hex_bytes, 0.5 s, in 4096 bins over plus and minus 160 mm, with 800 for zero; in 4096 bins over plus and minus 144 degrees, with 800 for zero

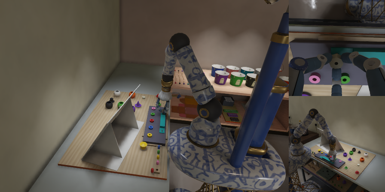R 171 716 1157, -1 100 -1, -58 -1 -82, 20, tips 0 -18 146, 15 8 146, -16 9 146. Base. Camera 787, 3 47 88, 100 -6 0

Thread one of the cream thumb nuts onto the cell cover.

80E7FC89C800800800F708007E680D81A80D80D7E680D80D800800800
